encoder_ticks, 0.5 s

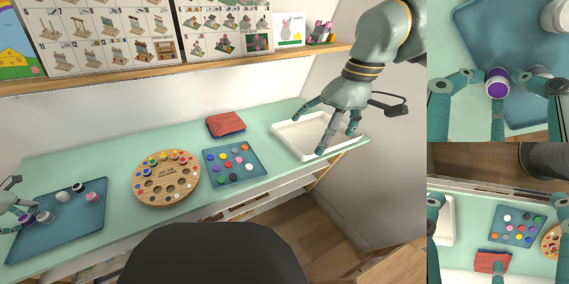R joints 110 56 -82 108 -126 141 91, 423 -304 1114, 0 0 -100, 0 100 0, 142, tips 0 -82 147, 71 41 147, -71 41 147. L joints 68 91 -90 78 -107 80 -95, 308 674 816, 0 0 -100, 53 -85 0, 42, tips 0 29 147, 25 -15 146, -25 -15 147. Torso joints 342. Base. Camera 107 1 1381, 72 -1 -69, -1 -100 0
3303,2690,1116,3279,619,3657,3083,142,0,-82,147,71,41,147,-71,41,147,2817,3086,1020,2940,826,2958,971,42,0,29,147,25,-15,146,-25,-15,147,342,0,0,2048

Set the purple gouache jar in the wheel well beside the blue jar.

3303,2690,1116,3279,619,3657,3083,142,0,-82,147,71,41,147,-71,41,147,2816,3085,1018,2939,828,2954,972,29,0,23,147,19,-11,147,-21,-12,147,342,0,0,2048
